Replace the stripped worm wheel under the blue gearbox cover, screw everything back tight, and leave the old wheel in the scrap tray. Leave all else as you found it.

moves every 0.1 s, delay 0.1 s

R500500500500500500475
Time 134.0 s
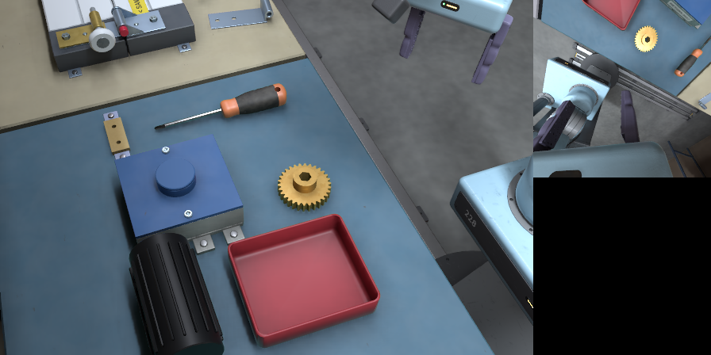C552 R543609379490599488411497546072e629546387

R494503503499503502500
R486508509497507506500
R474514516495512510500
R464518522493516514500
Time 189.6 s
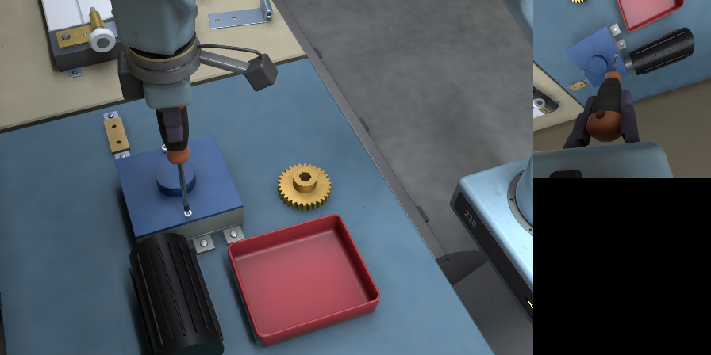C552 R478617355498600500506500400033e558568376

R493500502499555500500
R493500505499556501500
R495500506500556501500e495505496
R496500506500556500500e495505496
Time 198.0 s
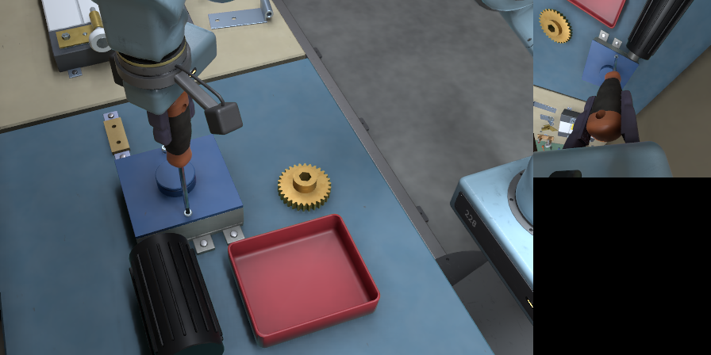C552 R476618355498600501461500408033e556570374

R507503500500444500500
R507503501500445500500
R506503503500446500500
R505503504500446500500
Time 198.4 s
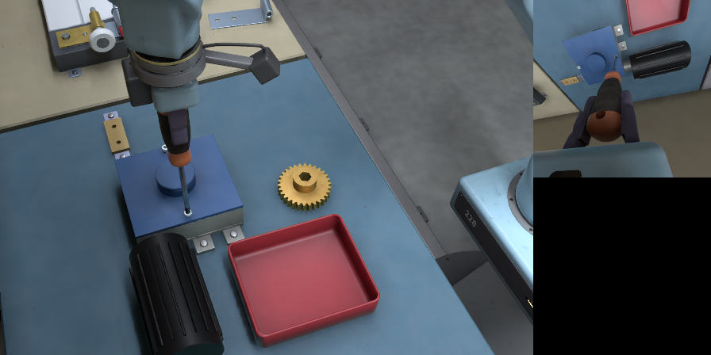C552 R479618356498600500541500409033e559567378

R504503505500446500500
R503503506500447500500
R501503507500447500500
R500503507500449500500
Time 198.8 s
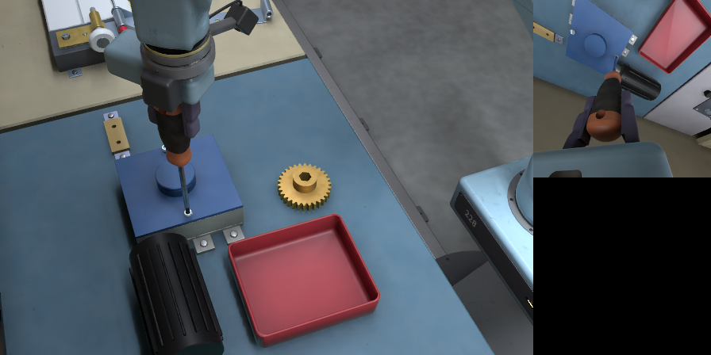C552 R481618358499600499593500464033e560566383

R499503505500460500500
R499503502500481500500
hold
R499503500499498500500
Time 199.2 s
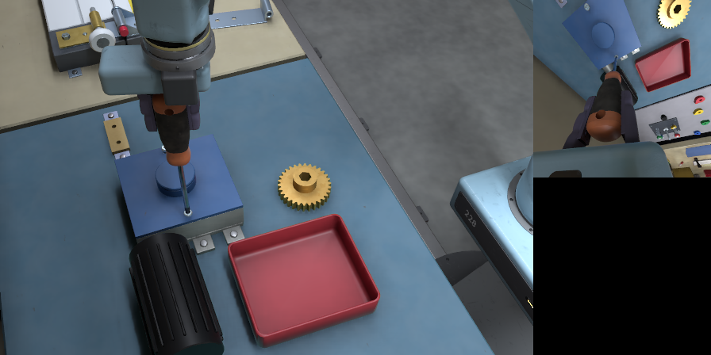C552 R481618360500600499600500508033e559566386

hold
hold
R500498499
R500495499500503500500
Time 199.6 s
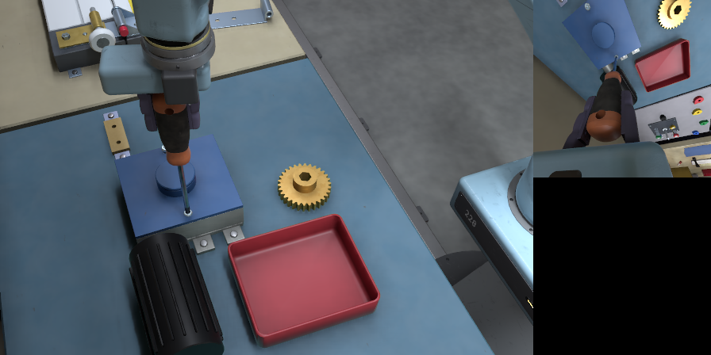C552 R481618360500600498600500509033e559566387

R500494496499520500500
R499497494499539501500
R498499493500549501500
R497499493500551500500
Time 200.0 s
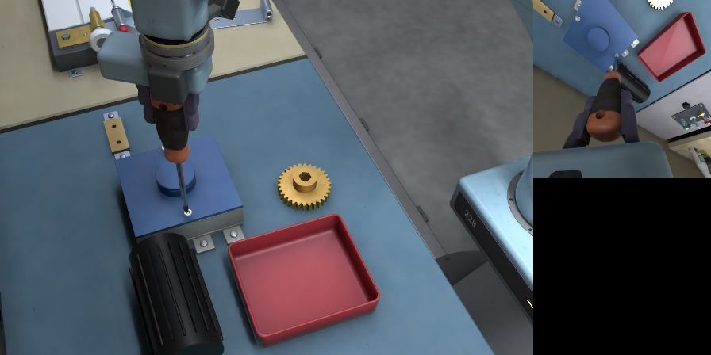C552 R481617358499600498595500470033e560566385

R496499494500551500500e497503491
R495500495499551500500
R494500496499552500500
R493500496500553500500
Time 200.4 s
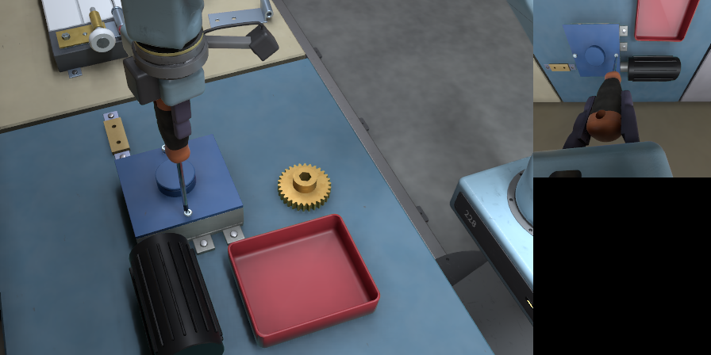C552 R479616356498600499547500411033e559567380

R492500498500554500500
R492499500500554500500
R492500502499555500500
R493500503499556501500
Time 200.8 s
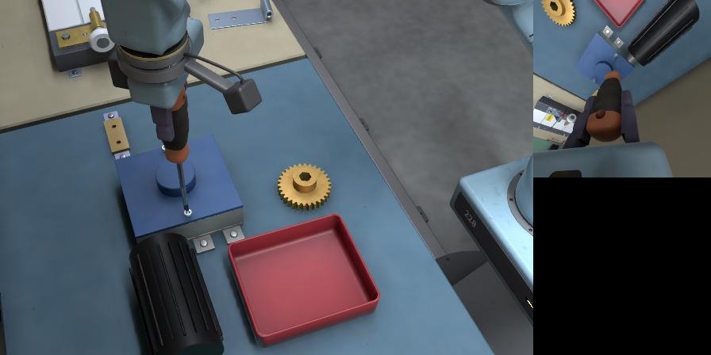C552 R476616355499600501467500406033e557569375

R494500505500556500500
R495500506500556500500
R496500507499556500500
R498499508499557501500
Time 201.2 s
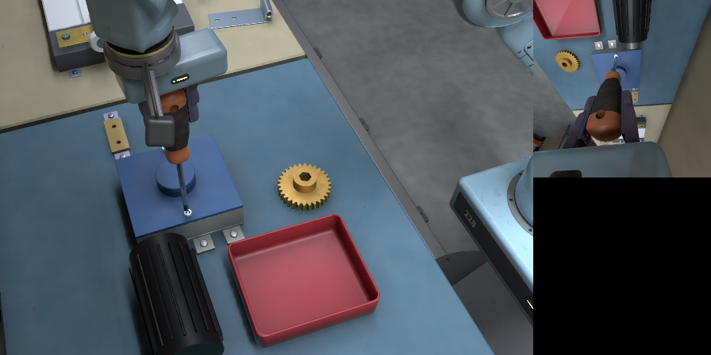C552 R473617357499600502407500462033e554572371

R499500509500557500500
R502500508500555500500
R503500508499554500500
R504499506499554501500
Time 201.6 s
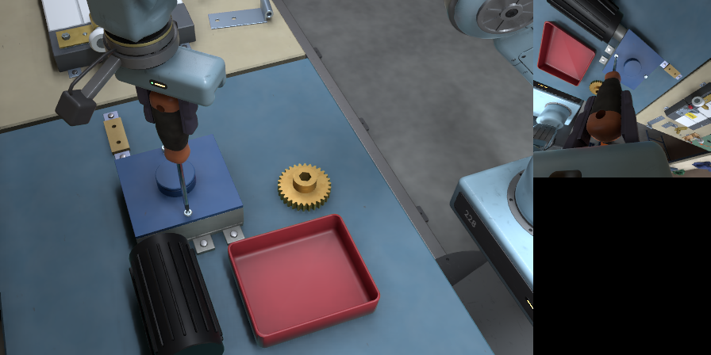C552 R473617361501600502411500545033e554573368

R505500506500555500500
R507499504500554500500
R507500503499552500500e507495494
R505503502499535501500e506496496
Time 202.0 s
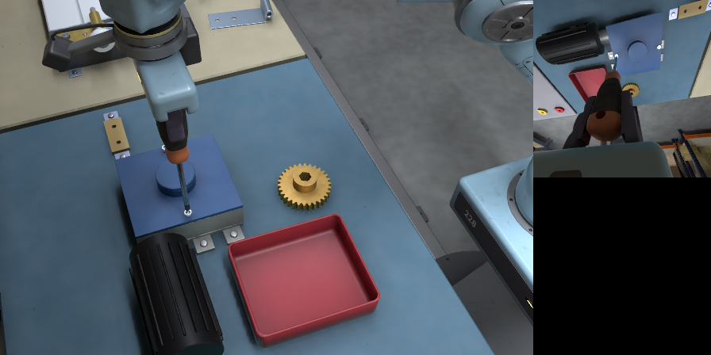C552 R475616363502600501472500596033e556572364

R502508501e503498498
R498507499501484500500
R494503497501460500500
R493502497500448499500
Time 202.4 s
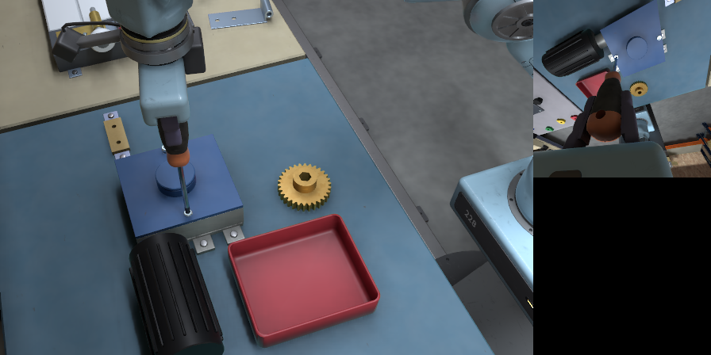C552 R476618363501600501475499597033e557571364

R493502495500445499500
R494502494500444500500
R495502493500445500500
R497502492500445500500
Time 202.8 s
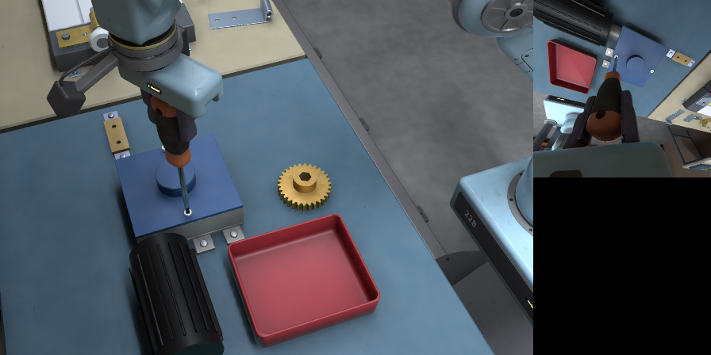C552 R473618361500600502413500549033e555572367

R498502491500443500500
R500502491500442500500
R502502492500441500500
R504502493500442500500
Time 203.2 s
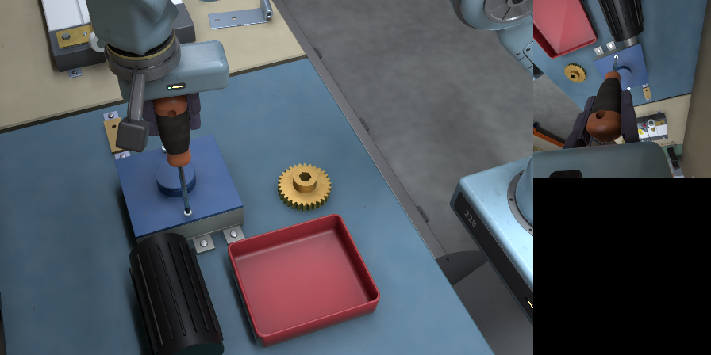C552 R473618357499600502406500467033e554572370

R505502494500442500500
R505502495500443500500
R506502496500444500500
R507502498500444500500
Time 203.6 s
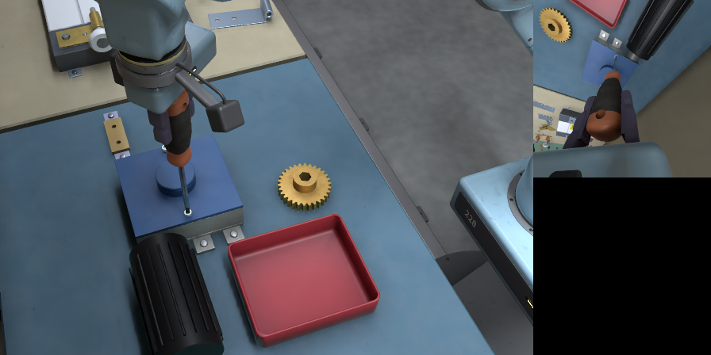C552 R476618355498600501463500407033e556570373

R507502500500444500500
R507502501500445500500
R506502503500446500500e504495516
R505502504500447500500e503496517
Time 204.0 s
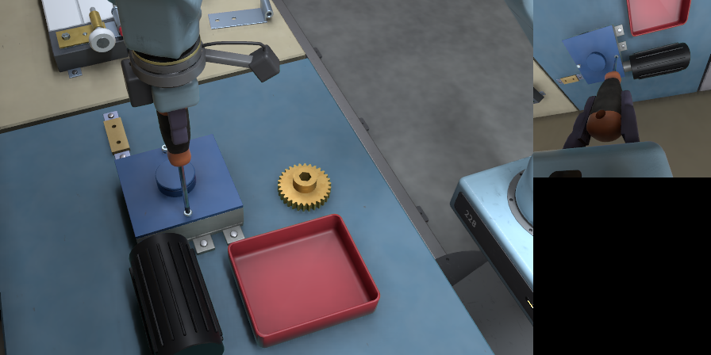C552 R479618355498600500543501410033e559567378

R504502506500448500500
R503503506500447500500
R502503507500448500500
R500503507500449499500
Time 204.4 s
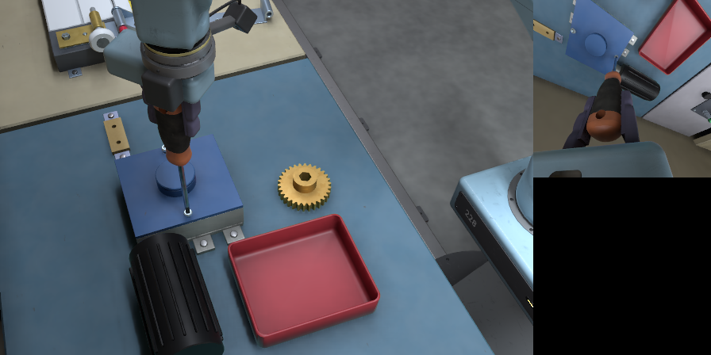C552 R481618358499600499594500466033e560566384

R499500505500462500500
R499495502499483500500
R500494499499508500500
R500495495499532501500
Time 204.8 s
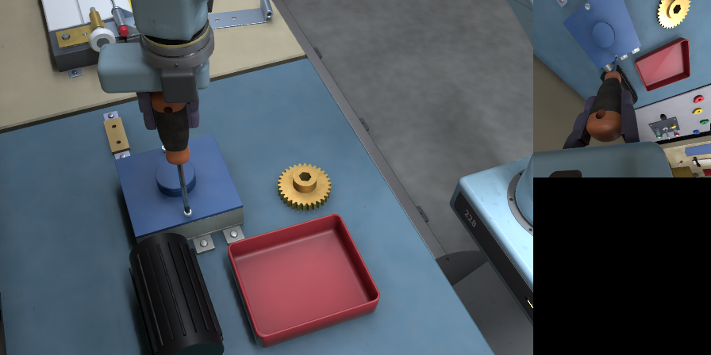C552 R481617360500600498600500506033e559566387

R499498493500546500500
R498499493500550500500
R496500493499551500500
R495500494499551500500
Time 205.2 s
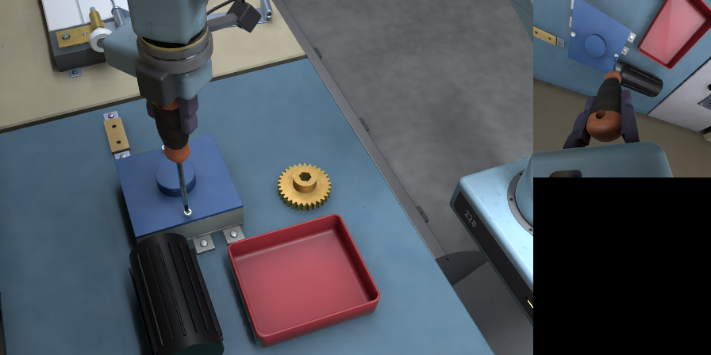C552 R481616357499600498581500442033e560566383

R494500495500552500500
R493500497500552500500
R493499498500553500500
R492500500500554500500
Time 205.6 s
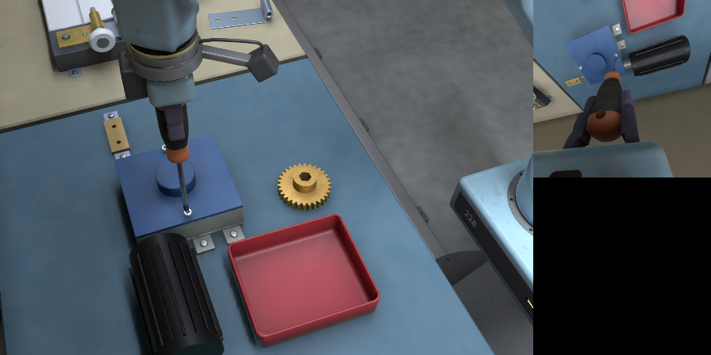C552 R478616355498600500516500401033e558567378

R493500501500554500500
R493500503500555501500
R493499504499556501500
R494500505499556500500e494507496
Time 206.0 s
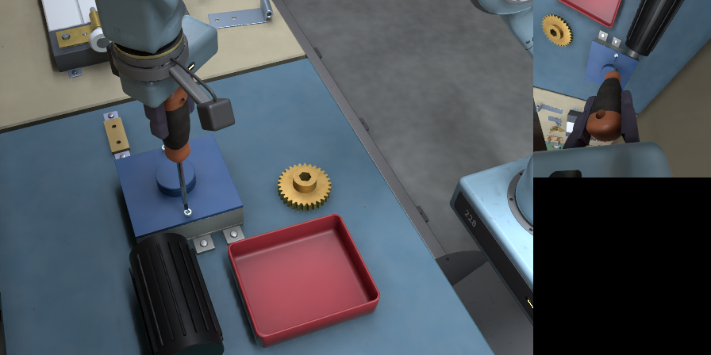C552 R475616356498600501437500422033e556570373

R495500507499556500500
R497500508500557500500
R499500508500557500500
R501500508499556500500
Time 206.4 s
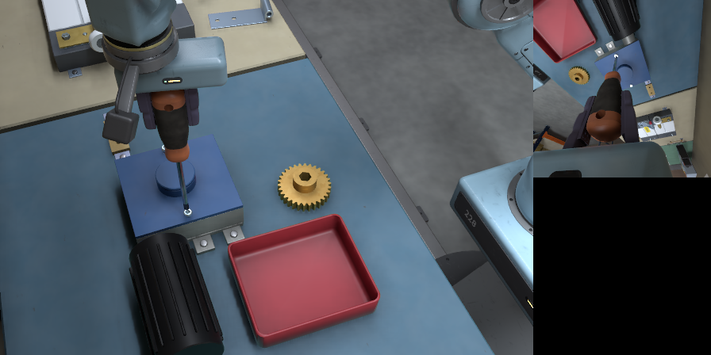C552 R473616359500600502400500497033e554573370

R502499508499554501500
R504499507500554501500
R505500506500554500500
R506500505499554500500
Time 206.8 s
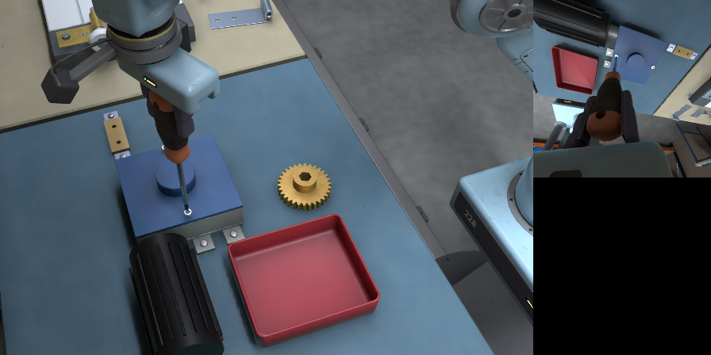C552 R474616362501600502430500572033e554572367

R507500504499554500500
R507499502500544500500
R504500501500522500500
hold
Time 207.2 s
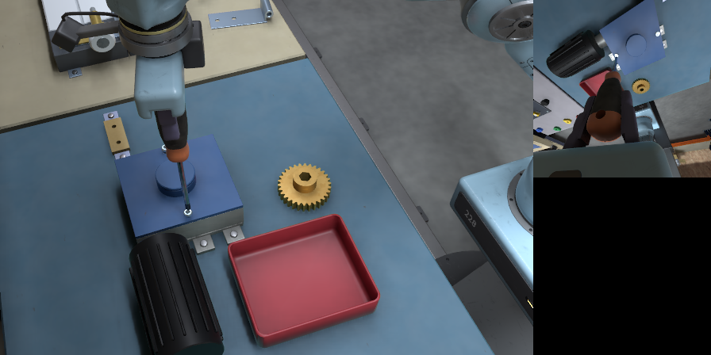C552 R476616363502600500493500600033e557571364

R500500500500500500500
R500499499500500500500
hold
R499502500
R499507500
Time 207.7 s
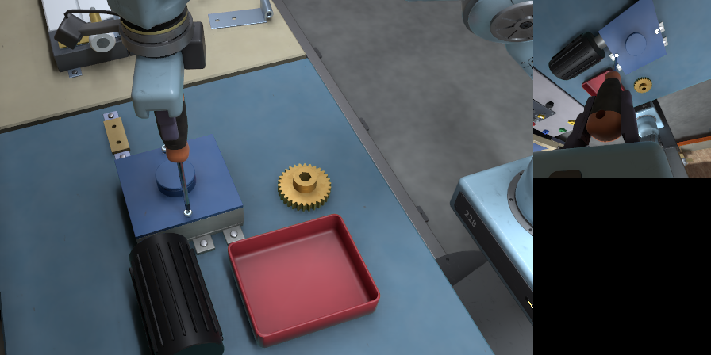C552 R477616363502600500494500600033e557571363

R498509500500490500500
R496504499500469500500
R493503497500452500500
R493503496500446499500
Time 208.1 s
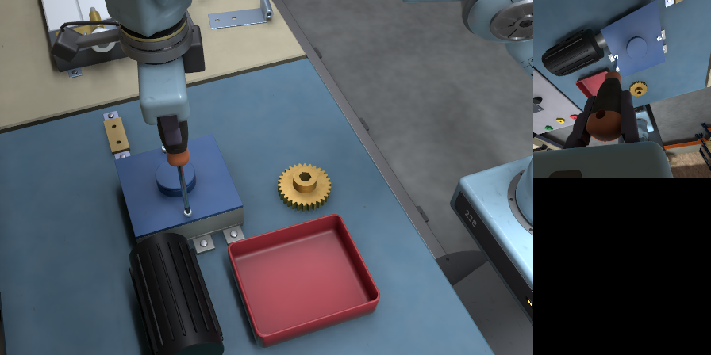C552 R476618363501600501473500596033e556572364

R494503494500445500500
R495503493500445500500
R496503493501445500500
R497503492500444500500
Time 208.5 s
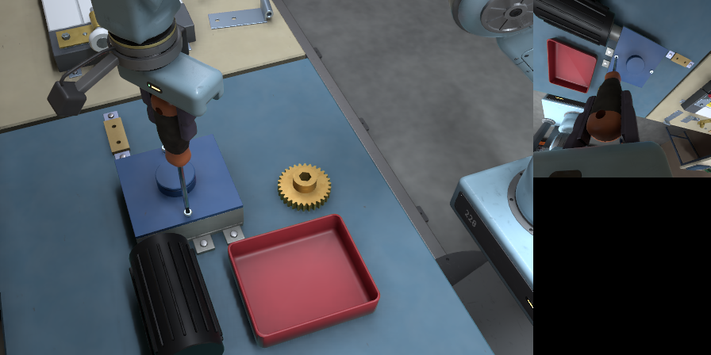C552 R473618361500600502411500546033e554573368

R499503492500443500500
R501503492500443500500
R503503492500442500500
R504503493500442500500
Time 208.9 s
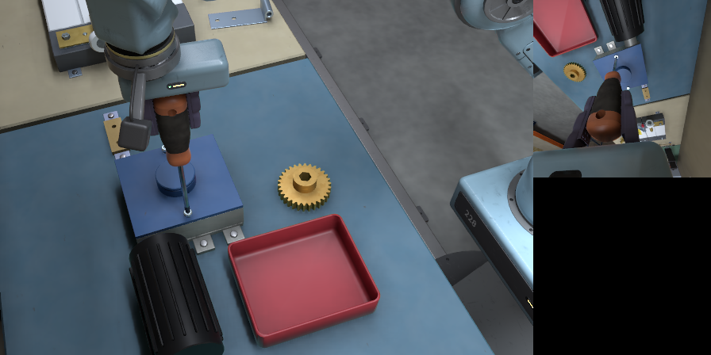C552 R473618357499600502406500465033e554572370

R505503495500443500500e505493513
R506503496500444500500e506493514
R507503498500444500500
R507503499500445500500
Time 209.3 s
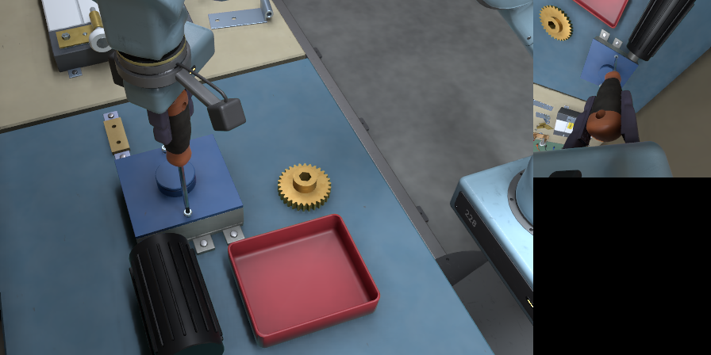C552 R476618355499600501465500406033e556569375

R507503501500445500500
R506503503500446500500
R505503504500447500500
R504503505500448500500
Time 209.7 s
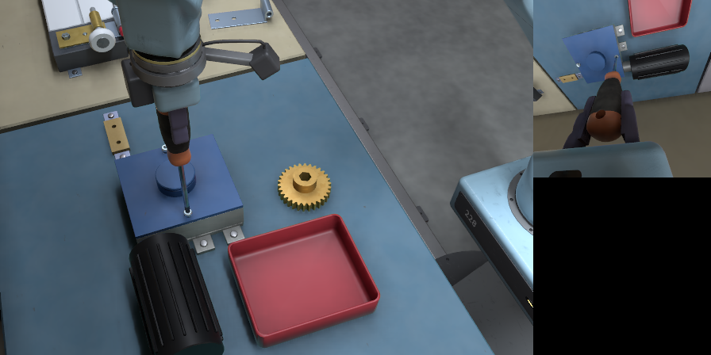C552 R479618356499600500545501411033e559567379

R503503506500448500500
R502503507499448500500
R501503507499449500500
R500502506500456500500
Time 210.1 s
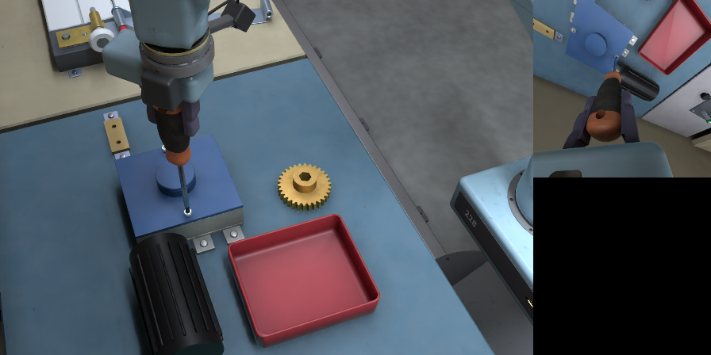C552 R481618358500600499595500468033e559566384

R499498503500474500500
R499494500499498500500
R500494497499523501500
R500497494499542501500
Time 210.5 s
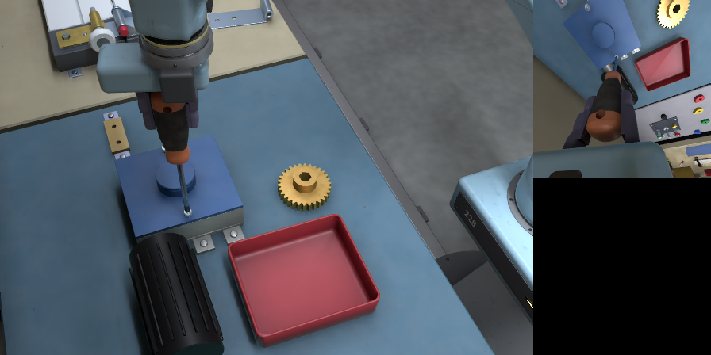C552 R481617360500600498600500505033e559566387

R498500493499549500500
R497500493500551500500e498502491
R496500494500551500500
R495500495499552500500
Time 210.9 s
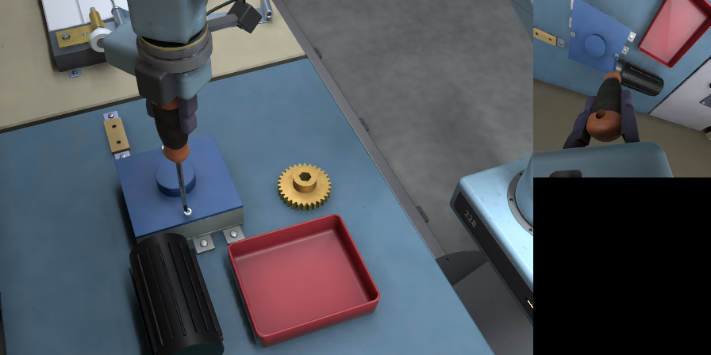C552 R480616357499600498580500441033e559566383

R493499495499552500500
R493499497500553500500
R492500498500554500500
R492500500500555500500
